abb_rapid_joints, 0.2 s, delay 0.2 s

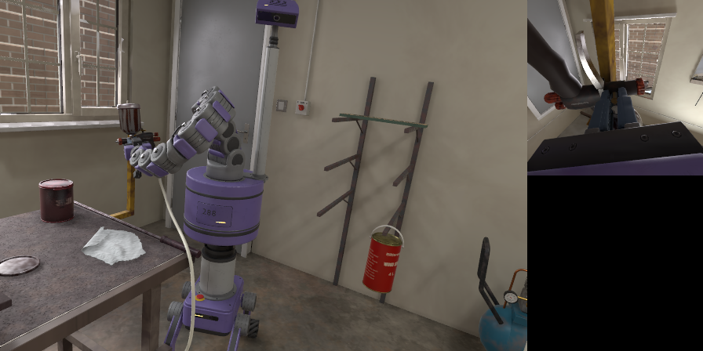R joints 36 15 -36 33 -16 22 137, 137 -368 1084, -76 -63 16, 62 -77 -14, 14. Torso joints 65. Base. Camera 1438 318 1351, -96 -10 -24, -13 98 11
MoveAbsJ [36.3,15.0,-36.0,32.7,-15.8,22.2,136.8], vmax, fine, tool0;
g_MoveTo 13.6;
Set_torso [64.8];
Set_base [0.0,0.0,0.0];

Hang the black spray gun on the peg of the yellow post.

MoveAbsJ [36.0,15.1,-36.3,32.9,-15.4,22.1,137.5], vmax, fine, tool0;
g_MoveTo 34.6;
Set_base [-0.1,0.0,0.0];
